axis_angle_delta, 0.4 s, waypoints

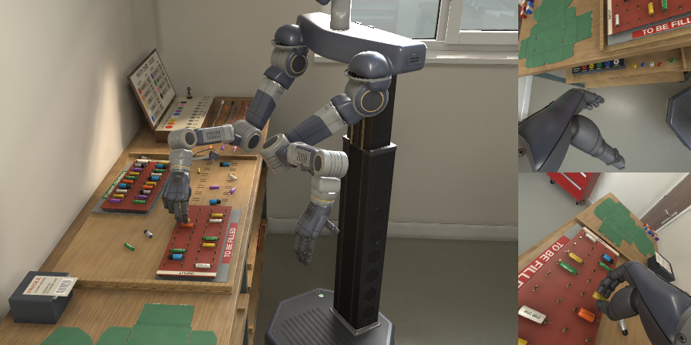R 581 12 89, -1 -1 -100, 56 83 -1, 7, tips 15 36 125, 24 58 125, 7 57 124, -10 41 60, -22 41 54. L 342 381 134, -42 0 -91, -91 0 42, 96, tips 15 12 123, 21 -106 124, 4 -106 125, -13 -107 122, -28 -104 102. Base. Camera 1062 1412 965, -42 -79 -44, -88 47 -1

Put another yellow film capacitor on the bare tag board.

right position: 0.1 0.5 -1.7; rotation: 0.26 -0.17 0.95 1.6; gripper: 0.0; thumb: 0.1 0.5 -0.2; index: 0.0 -0.2 -0.1; middle: 0.0 -0.3 -0.1; ring: 0.0 0.0 0.0; little: 0.0 0.0 0.0
left position: 0.0 0.0 0.0; rotation: 0.86 -0.50 0.12 0.1
base: 0.0 0.0 0.0
